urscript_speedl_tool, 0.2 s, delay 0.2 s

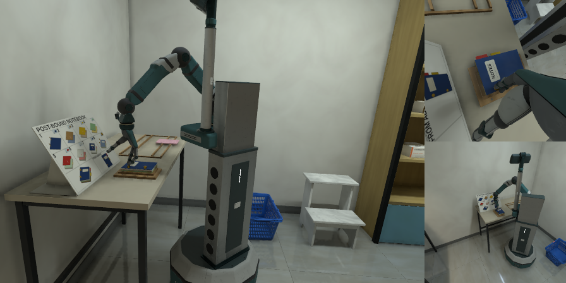R -412 380 1121, -54 80 -27, 71 60 36, 94, tips 16 -8 124, 21 101 126, 4 101 125. Base. Camera 477, 1 25 97, 100 -6 0

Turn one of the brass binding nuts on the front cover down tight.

speedl(in_tool([0.008, 0.010, 0.017, 0.00, 0.10, 0.13]), a=5)
rq_move(5)
set_thumb([0.000, 0.000, 0.000])
set_index([0.000, 0.000, 0.000])
set_middle([0.000, 0.000, 0.000])
set_base([0.000, 0.000, 0.00])
